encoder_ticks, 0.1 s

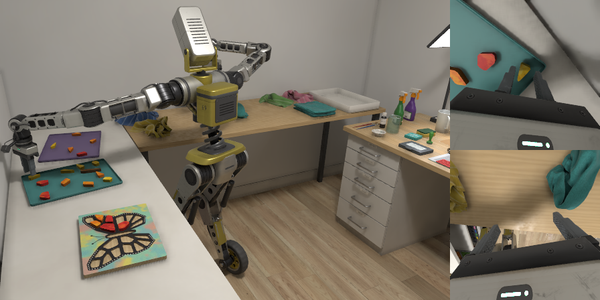R joints -8 110 27 120 -64 95 -142, 321 -338 257, 0 0 -100, 0 -100 0, 110. L joints 53 78 -56 38 88 -83 59, 320 713 43, 0 -1 -100, 98 18 0, 38. Torso joints 392. Base. Camera -1236 1160 750, 64 -66 -39, -72 -70 1
1957,3301,2353,3418,1324,3125,430,110,2652,2936,1410,2486,3046,1104,2715,38,392,0,0,2048

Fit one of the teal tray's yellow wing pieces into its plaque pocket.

1957,3301,2353,3418,1324,3125,430,110,2626,2933,1409,2485,3062,1130,2714,34,392,0,0,2048
